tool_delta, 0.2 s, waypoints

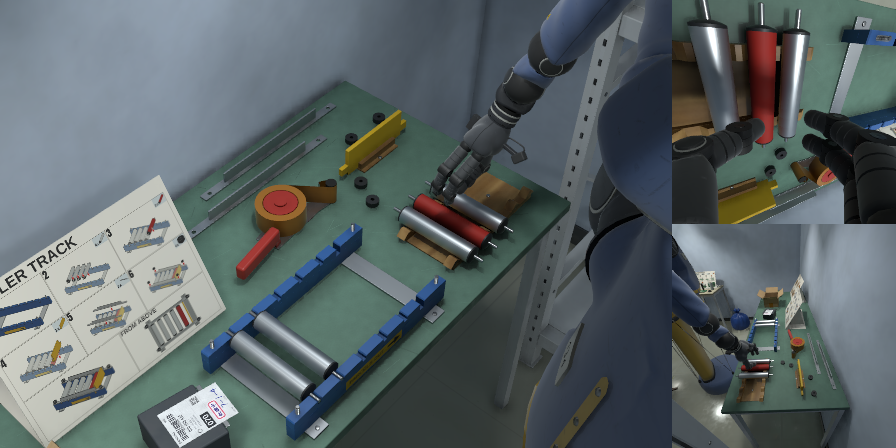R 247 1340 1397, -43 89 -16, -59 -41 -69, 43, tips 0 -33 177, 15 32 178, -15 33 178. Base. Camera 1460, 0 72 70, 100 -1 0

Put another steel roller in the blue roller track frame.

R499453485500499500499t500500500i500500500m500499500 B500500500
